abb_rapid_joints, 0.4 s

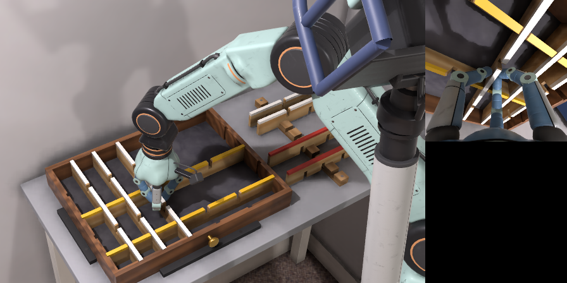R joints -28 33 95 -7 42 -54, 462 250 47, 4 0 -100, 6 100 1, 10, tips 0 -17 146, 9 7 145, -7 7 145. Torso joints 258. Base. Camera -369 746 1137, 57 -44 -69, -58 -81 3
MoveAbsJ [-27.8,33.4,94.6,-7.0,42.5,-54.3], vmax, fine, tool0;
g_MoveTo 9.7;
Set_thumb [0.0,-17.0,146.1];
Set_index [9.5,7.0,144.6];
Set_middle [-7.3,6.6,144.5];
Set_torso [258.2];
Set_base [0.0,0.0,0.0];

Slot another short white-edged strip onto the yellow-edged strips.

MoveAbsJ [-27.3,27.9,96.9,-7.3,43.0,-53.7], vmax, fine, tool0;
g_MoveTo 13.2;
Set_thumb [0.0,-16.1,146.1];
Set_index [11.5,8.0,144.6];
Set_middle [-13.1,8.2,145.5];
